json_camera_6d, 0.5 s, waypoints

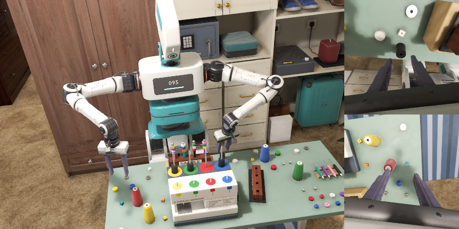R -246 268 1557, 9 84 53, -98 -1 18, 61. L 282 192 1872, -4 63 77, -93 27 -27, 48. Base. Camera 1270, -9 -84 -54
{"right": {"position": [-0.246, 0.268, 1.557], "rotation": [-0.161, 0.538, -0.828, -0.983, -0.015, 0.182], "gripper": 0.061}, "left": {"position": [0.282, 0.192, 1.872], "rotation": [0.376, 0.727, -0.575, -0.926, 0.269, -0.265], "gripper": 0.048}, "base": [0.000, 0.000, 0.000]}

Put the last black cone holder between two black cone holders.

{"right": {"position": [-0.246, 0.268, 1.557], "rotation": [-0.161, 0.538, -0.828, -0.983, -0.015, 0.181], "gripper": 0.061}, "left": {"position": [0.287, 0.237, 1.900], "rotation": [0.365, 0.733, -0.574, -0.930, 0.263, -0.256], "gripper": 0.048}, "base": [0.000, 0.000, 0.000]}
